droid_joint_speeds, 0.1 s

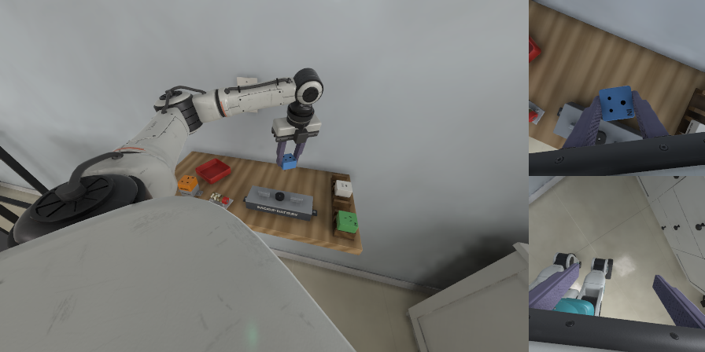R joints -14 131 41 130 -47 80 -124, 295 -229 229, 0 0 -100, 0 -100 0, 128. L joints 89 66 -80 98 76 -103 101, 477 437 128, 9 25 -97, 95 -32 0, 50. Torso joints 362. Base. Head 55 40. Camera 119 69 481, 44 63 -64, 82 -58 0

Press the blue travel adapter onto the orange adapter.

[-0.01, 0.00, 0.00, -0.01, 0.00, 0.00, -0.01, 0.00, -0.08, 0.62, 0.11, 0.45, 0.13, -0.18, 0.61, 0.69, 0.000, 0.000, 0.000, 0.00, 0.00, 0.00]
